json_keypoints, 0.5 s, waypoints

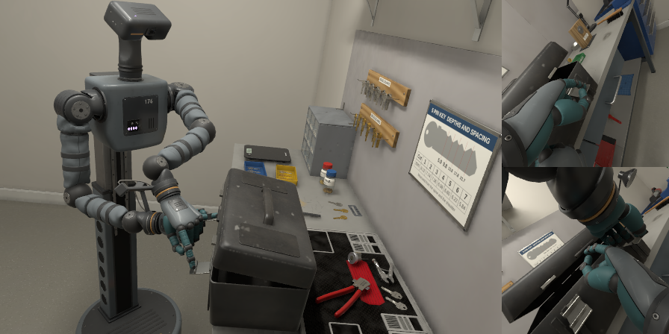R 517 -30 120, 44 90 6, 85 -44 30, 0, tips 33 78 94, 32 113 119, 5 40 64, -10 37 58, -22 37 55. L 567 -156 83, 23 2 -97, -97 5 -23, 0, tips 33 -78 95, 30 -112 121, 5 -41 64, -10 -38 59, -22 -37 55. Camera 1161 -600 633, -62 68 -39, 70 70 10
{"right": {"points": [464.3, -138.0, 112.3, 508.5, -26.1, 116.8, 525.5, -34.9, 122.7], "thumb": [32.9, 78.3, 94.1], "index": [32.3, 113.1, 118.7], "middle": [5.2, 40.0, 64.4], "ring": [-9.8, 37.3, 58.3], "little": [-22.1, 37.4, 54.6]}, "left": {"points": [539.5, -158.1, 200.1, 557.6, -155.6, 81.1, 577.0, -156.6, 85.7], "thumb": [33.0, -77.9, 94.7], "index": [29.5, -111.9, 120.8], "middle": [5.3, -40.6, 63.6], "ring": [-9.7, -38.1, 58.7], "little": [-22.0, -37.4, 54.6]}}

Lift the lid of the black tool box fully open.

{"right": {"points": [469.4, -132.7, 123.9, 513.1, -20.5, 127.7, 530.1, -29.1, 133.8], "thumb": [32.7, 78.2, 94.4], "index": [33.8, 113.0, 119.7], "middle": [5.2, 40.0, 64.3], "ring": [-9.9, 37.3, 58.2], "little": [-21.6, 36.7, 54.9]}, "left": {"points": [539.2, -156.9, 229.0, 554.2, -153.5, 109.6, 573.7, -154.3, 113.6], "thumb": [33.0, -78.5, 94.8], "index": [27.1, -98.9, 124.0], "middle": [5.2, -40.6, 63.6], "ring": [-9.6, -37.4, 59.3], "little": [-21.6, -36.7, 54.9]}}
